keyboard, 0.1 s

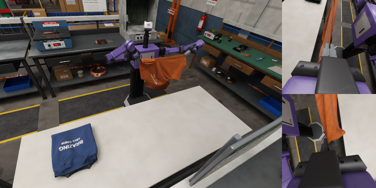R 28 652 1193, 45 87 22, 43 0 -90, 7. L 562 665 1446, -77 53 -36, -43 0 90, 4. Base. Camera 1909, 5 67 74, 100 -7 0

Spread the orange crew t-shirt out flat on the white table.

L> z2
